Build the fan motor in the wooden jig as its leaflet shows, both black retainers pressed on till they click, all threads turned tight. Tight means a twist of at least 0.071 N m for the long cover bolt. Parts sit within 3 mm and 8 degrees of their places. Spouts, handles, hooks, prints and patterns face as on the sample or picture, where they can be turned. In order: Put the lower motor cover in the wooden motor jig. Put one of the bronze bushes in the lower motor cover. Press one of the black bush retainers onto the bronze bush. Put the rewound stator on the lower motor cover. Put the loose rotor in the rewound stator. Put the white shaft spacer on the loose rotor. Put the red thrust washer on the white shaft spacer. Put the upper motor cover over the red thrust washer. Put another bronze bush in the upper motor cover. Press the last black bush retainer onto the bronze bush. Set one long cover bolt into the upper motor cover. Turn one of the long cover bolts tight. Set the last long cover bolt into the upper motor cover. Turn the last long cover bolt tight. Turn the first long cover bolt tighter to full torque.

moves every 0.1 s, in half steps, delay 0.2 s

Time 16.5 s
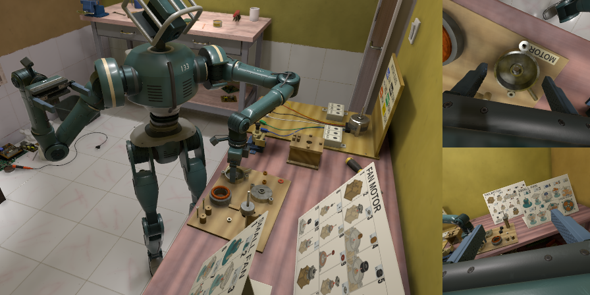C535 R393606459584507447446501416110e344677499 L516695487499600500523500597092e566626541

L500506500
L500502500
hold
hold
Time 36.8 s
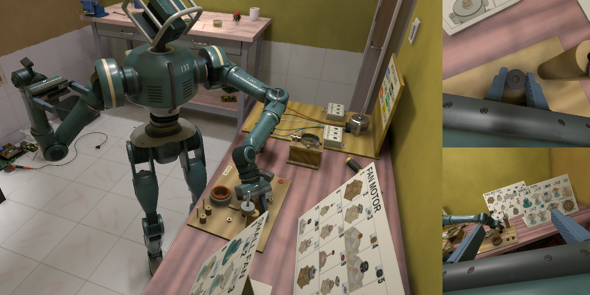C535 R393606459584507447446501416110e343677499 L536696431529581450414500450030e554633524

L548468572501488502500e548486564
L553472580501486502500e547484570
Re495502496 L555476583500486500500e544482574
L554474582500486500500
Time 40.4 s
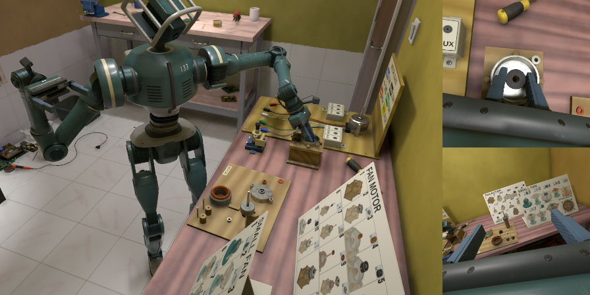C535 R393606459584506447446502416110e343677499 L595677522552580471452500412030e565623612

L500518500
L500510500
L500508500
hold
hold
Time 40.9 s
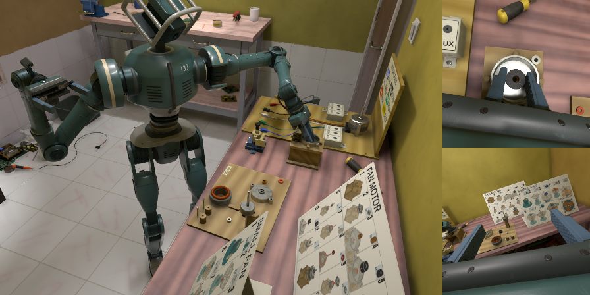C535 R393606459584507446446502416110e343677499 L595677522552581472452500412030e565624612

L500512500
L500516500
L500522500
L500528500
L500534500
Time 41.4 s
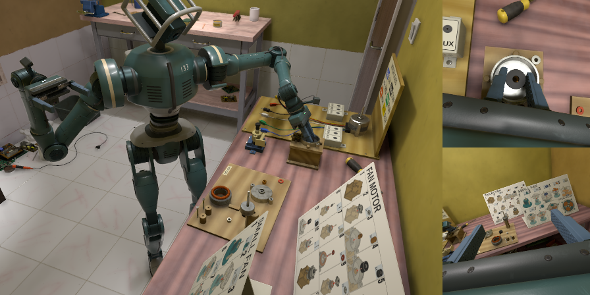C535 R393606459584506447446501416110e343677499 L595677522552581472452500412030e565623612

L500538500
L500538500503500505500
L500536500
L500522500
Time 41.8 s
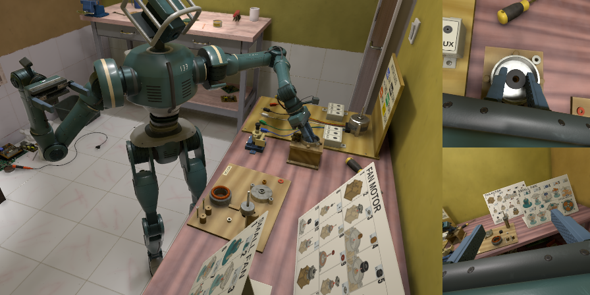C535 R392606459584506447446502416110e343677499 L595678522553579471452500412030e565623612

L500510500
L500506500
hold
hold
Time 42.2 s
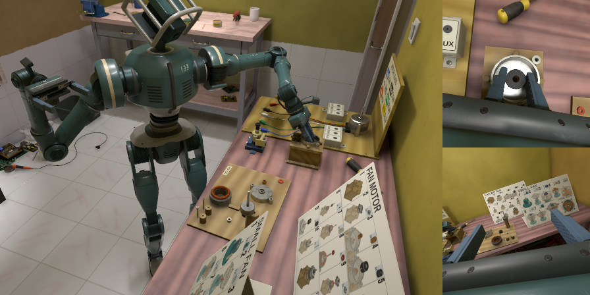C535 R393606459584507446446501416110e343677499 L595678522552581472452500412031e565623612

hold
L500500500500500500500
hold
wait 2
L502500499500500500510
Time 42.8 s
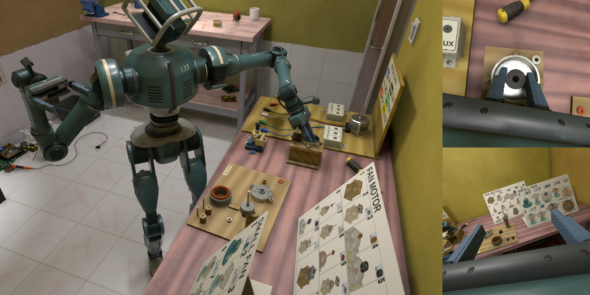C535 R393606459584507446446501416110e343677499 L595678522552581472452500412030e564623612

L502502499500500500505
L500500500
L498494501
L498486501501500502500
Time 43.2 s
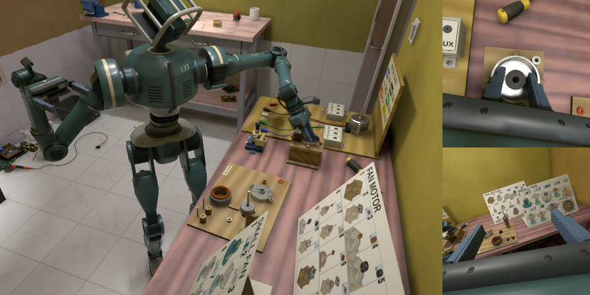C535 R393606459584507446446501416110e343677499 L595678522552581472452500412035e565623612

L498480501
L500474500
L500480500
hold
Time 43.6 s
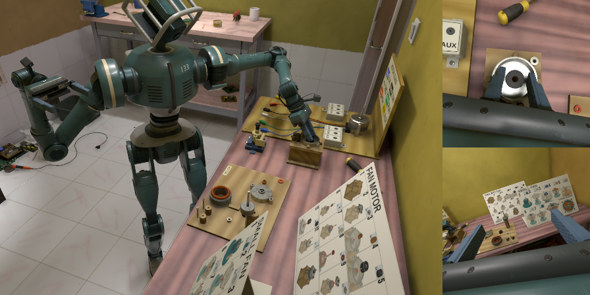C535 R393606459584507447446501416110e343677499 L595673522551581472452500412035e564623612

L500498500
hold
L500498500500500500540
L490486492500504500540
L477470482500508500540
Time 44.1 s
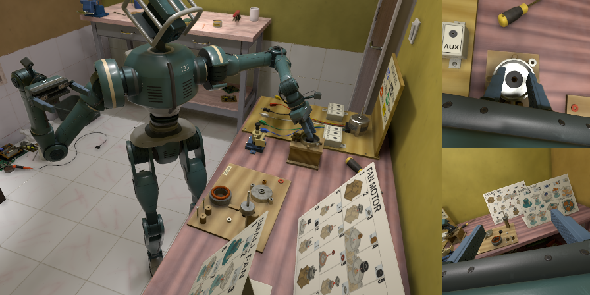C535 R393606459584507447446501416110e343677499 L595672522551581472452500412035e564623612

L453474466501512502540
L429490448501516502537
L417506439500518500500
L416514437500518500500
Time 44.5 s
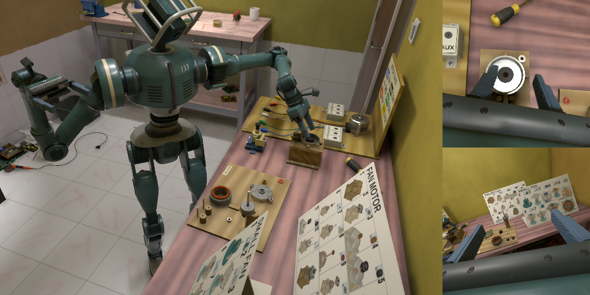C535 R393606459584507446446501416110e343677499 L589667518549582470447500415063e566623609

L417518439501518502500
L417520439501518502500
L414520439501518502500e517504411
L414518439500518500500
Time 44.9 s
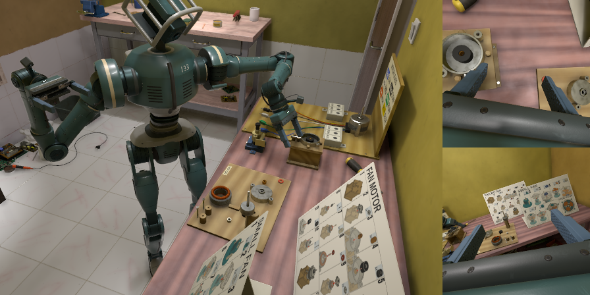C535 R393606459584507446446501416110e343677499 L571670504544582464436500423091e571624595

L416518437500518500500
L417520439501518502500
L417518439501518502500
L415518440501518502500e485508405
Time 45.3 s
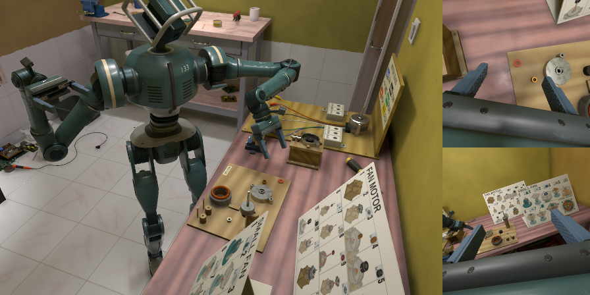C535 R393606459584507446446501416110e343677498 L551674490539582458426501433091e574626574

L415518440500518500500
L417518439500518500500
L415518440501518502500
L415516440501518502500
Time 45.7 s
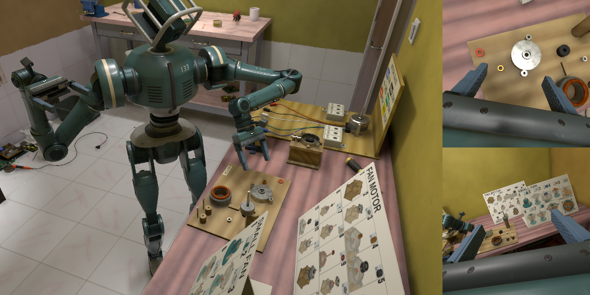C535 R393606459584507446446501416110e343677499 L533678476532583454418501443091e570629552

L415518440500518500500e454512420
L419518443498516501500e451506427
L435514453499514503500
L454510468501510502500
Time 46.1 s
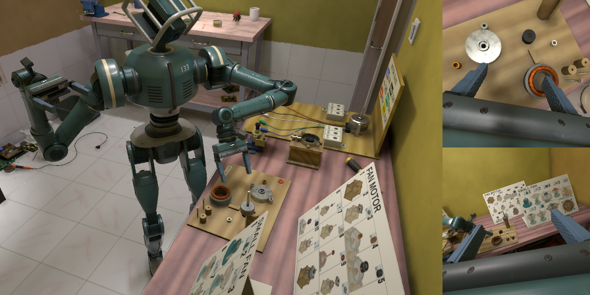C535 R393606459584507446446501416110e343677499 L514682463525583451411501455091e561632534

L474504481500506500500
hold
L500500500
hold
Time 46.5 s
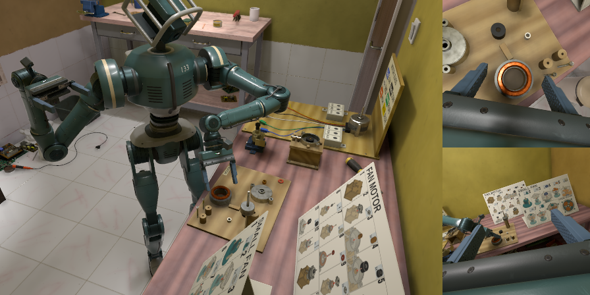C535 R393606459584507446446501416110e343677499 L503685455521584449408500462091e554633524

hold
L500514500
L502532499
L502542499
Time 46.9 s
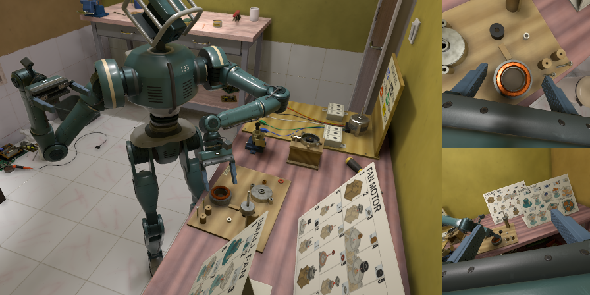C535 R393606459584507446446501416110e343677499 L503685455521583449407500462091e554634524

L502542499
L500532500
L500520500
L500510500
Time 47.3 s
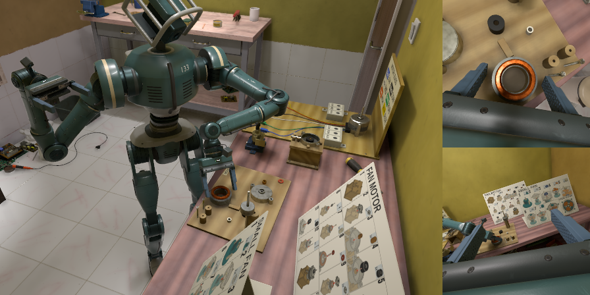C535 R393606459584507446446501416110e343677499 L503694455521584449407500462091e553639525

hold
hold
L500500500500500500481
hold
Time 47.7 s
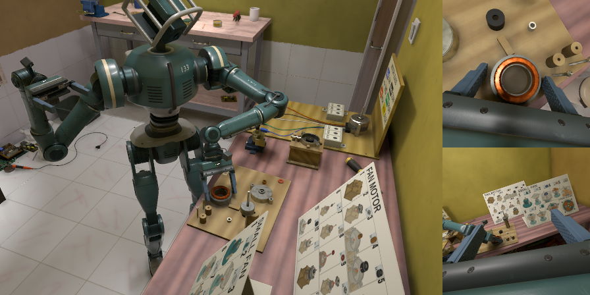C535 R393606459584507447446501416110e343677499 L503696455521583449407500462091e553639525

hold
hold
hold
L500484500
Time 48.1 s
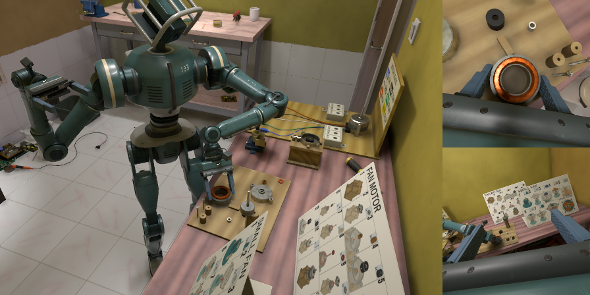C535 R393606459584507446446501416110e343677499 L503696455521583449407500462076e553639525

L501466502
L525456517498494501500
L556460540500486500500e538474542
L575464555500484500500e547474560
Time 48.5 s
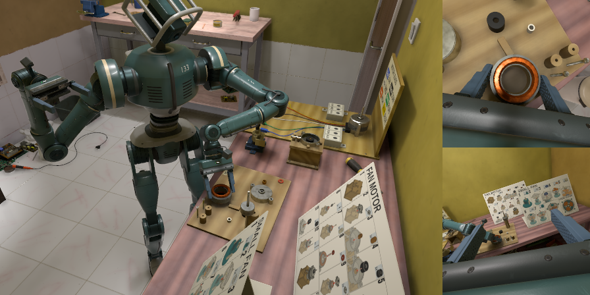C535 R393606459584507447446502416110e343677499 L503692455521584449407500462076e553638525

L580470559500484500500e550476572
L582472559500482500500
L585472560500482500500
L586472561499482498500
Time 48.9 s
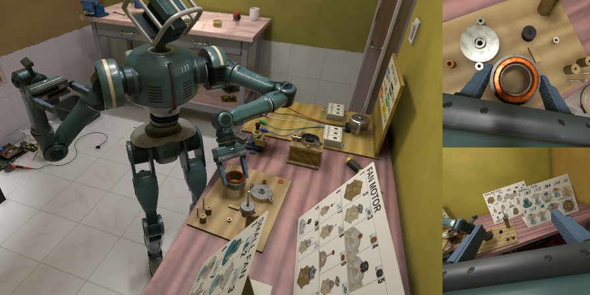C535 R393606459584507447446501416110e343677499 L518685466526584452412500452076e563633538

L583474561500482500500
L582474559500482500500e523478592
L582474559500482500500e514476590
L583472561501482497500
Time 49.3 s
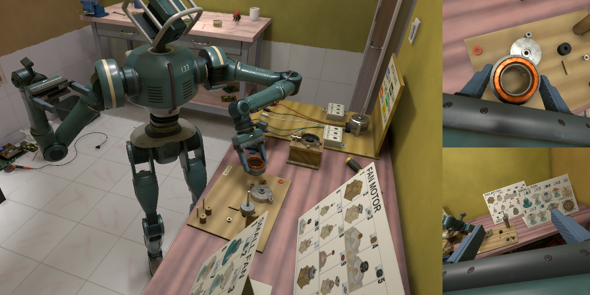C535 R393606459584507447446501416110e343677498 L537679479532584456420499440076e571629557

L582474562502482499500
L583472561500482500500
L582472559500484500500
L581474560499482498500
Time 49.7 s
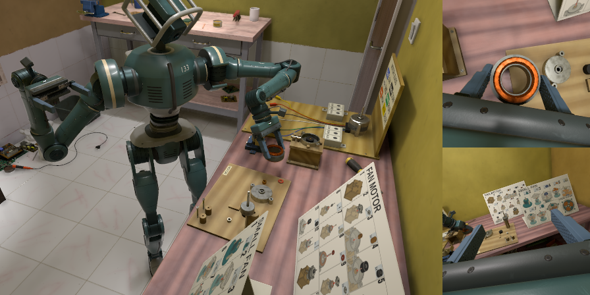C535 R393606459584507447446501416110e343677498 L558673495539584462430500429076e573625584

L583472561499482498500
L583474561500482500500
L583474561500482500500
L578484557500484500500
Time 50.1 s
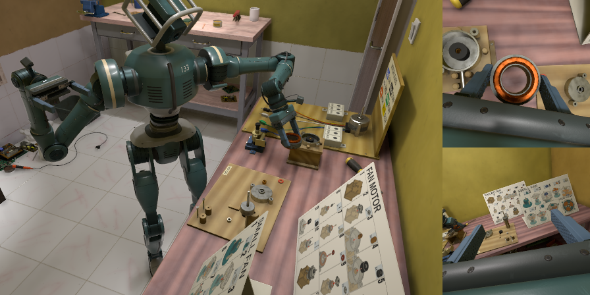C535 R393606459584507447446501416110e343677498 L574668506543584466438500421076e570624597

L571498552500484500500
L550514537501488497500
L527524521501492497500
L509518506
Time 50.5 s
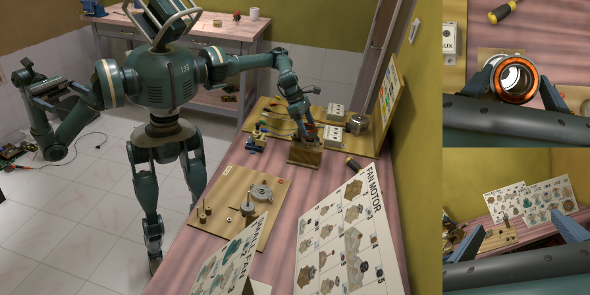C535 R393606459584507447446501416110e343677498 L593666520547584473450500413076e565623611

L500506500500498500500
hold
hold
hold
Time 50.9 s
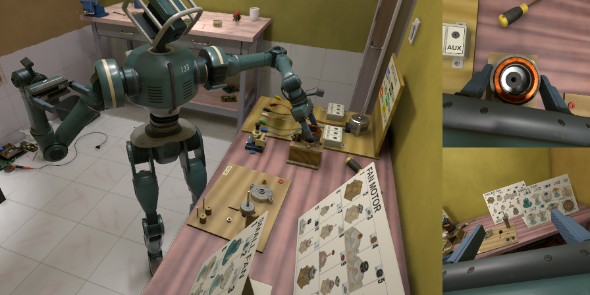C535 R393606459584507447446501416110e343677498 L595669522549583474452500412076e565623611

hold
L500502500498500501500
L500506500497500502500
L499508503
L498510501
L500510500
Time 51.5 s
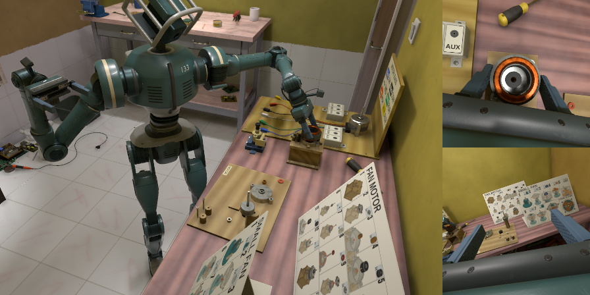C535 R393606459584507447446501416110e343677498 L595670522548584473452499412076e565623611

L500508500
L498506501
L498504501
hold
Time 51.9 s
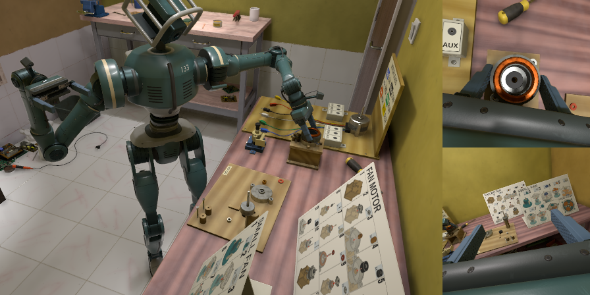C535 R393606459584507447446501416110e343677498 L595672522548584473452499412076e565623612

hold
L500498500500500500500
hold
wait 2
L500500500500500500511
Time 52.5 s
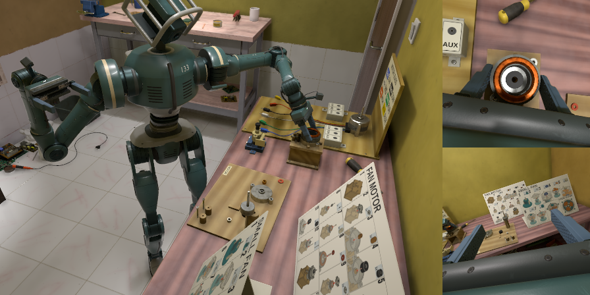C535 R393606459584507447446501416110e343677498 L595673522548584473452499412076e565623612

hold
L500502500499500503500
hold
hold
L500492500
